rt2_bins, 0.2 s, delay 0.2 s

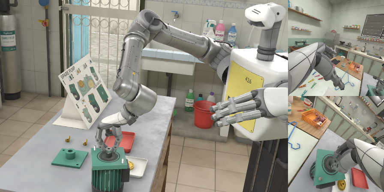R 629 11 179, 0 0 -100, 81 -58 0, 17, tips 16 34 134, 26 66 135, 6 67 135, -11 46 60. L 433 416 489, 53 -58 -62, -84 -43 -32, 104, tips 9 10 133, 25 -112 135, 7 -113 135, -11 -113 131. Base. Camera 856 1053 818, -29 -88 -38, -96 29 6

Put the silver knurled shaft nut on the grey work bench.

0 128 128 128 128 128 208 251 128 128 128 128 128 128 128 128 128 128 128 128 128 128 128 128 128 128 0 128 128 128 128 128 128 128 128 128 128 128 128 128 128 128
